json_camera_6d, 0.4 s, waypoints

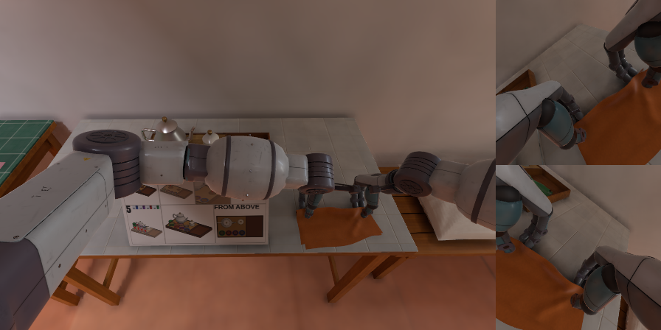R 370 141 794, 1 82 57, -13 -56 82, 21, tips 21 37 153, 30 79 154, 6 79 154. L 194 142 793, 0 83 56, -11 56 -82, 20, tips 22 -38 153, 30 -78 154, 6 -79 154. Base. Head 0 49. Camera 723, 0 -66 -75
{"right": {"position": [0.370, 0.141, 0.794], "rotation": [-0.992, 0.079, -0.098, -0.126, -0.561, 0.818], "gripper": 0.021, "thumb": [0.021, 0.037, 0.153], "index": [0.030, 0.079, 0.154], "middle": [0.006, 0.079, 0.154]}, "left": {"position": [0.194, 0.142, 0.793], "rotation": [0.994, 0.065, -0.091, -0.112, 0.558, -0.822], "gripper": 0.020, "thumb": [0.022, -0.038, 0.153], "index": [0.030, -0.078, 0.154], "middle": [0.006, -0.079, 0.154]}, "base": [0.000, 0.000, 0.000], "head": [-0.001, 0.849]}

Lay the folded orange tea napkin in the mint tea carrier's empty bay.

{"right": {"position": [0.370, 0.119, 0.785], "rotation": [-0.992, 0.079, -0.098, -0.126, -0.560, 0.819], "gripper": 0.025, "thumb": [0.021, 0.034, 0.153], "index": [0.030, 0.081, 0.154], "middle": [0.006, 0.082, 0.154]}, "left": {"position": [0.194, 0.119, 0.784], "rotation": [0.994, 0.065, -0.091, -0.112, 0.558, -0.822], "gripper": 0.024, "thumb": [0.022, -0.035, 0.153], "index": [0.030, -0.081, 0.154], "middle": [0.006, -0.081, 0.155]}, "base": [0.000, 0.000, 0.000], "head": [-0.001, 0.849]}
